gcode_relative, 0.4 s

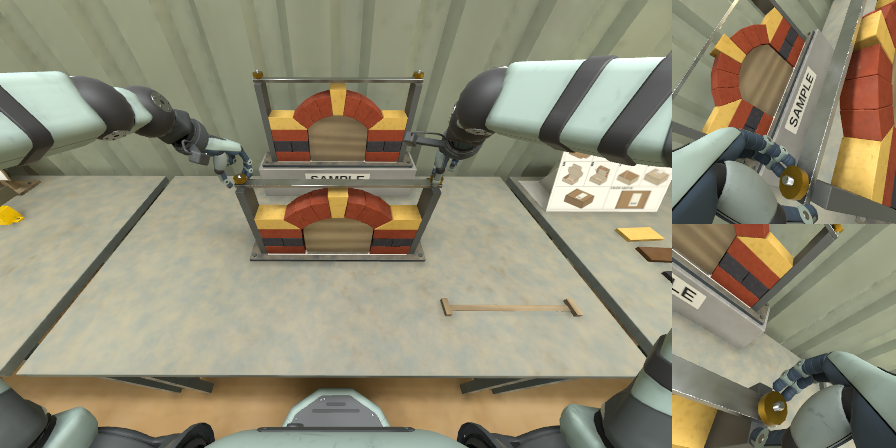R 559 -233 290, 0 0 -100, 91 -42 0, 38, tips 13 15 104, 20 65 105, 6 65 105, -8 34 55. L 560 229 288, 0 1 -100, -87 50 1, 38, tips 12 -15 104, 20 -65 106, 5 -65 105, -8 -34 55. Base. Head 0 48. Camera 131 1 604, 67 0 -74, 0 -100 0

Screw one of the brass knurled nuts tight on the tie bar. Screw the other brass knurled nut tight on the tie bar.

T1 G91 G1 X1.7 Y0.4 Z-1.7 A0.0 B-0.1 C45.3 S38.2
T2 G91 G1 X1.5 Y-0.1 Z-0.4 A0.3 B0.0 C44.2 S37.9
